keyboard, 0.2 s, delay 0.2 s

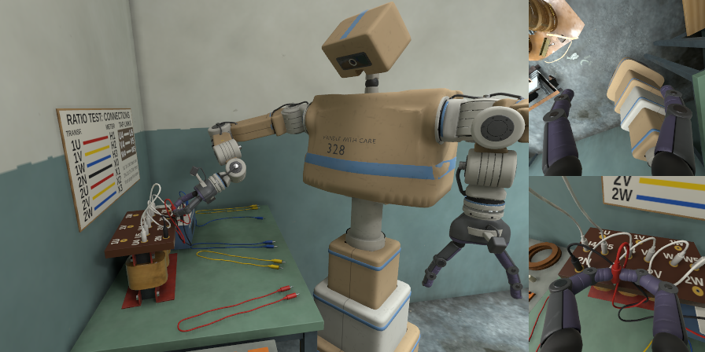R -288 305 824, -81 45 -37, -42 0 91, 6, tips 0 -13 129, 0 10 130. L 392 349 497, 0 100 0, -96 0 28, 126, tips 0 75 146, 0 -74 147. Base. Camera 531, -1 23 97, 100 3 0

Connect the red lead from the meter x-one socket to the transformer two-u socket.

R> d2 f1 s3 j1 x6
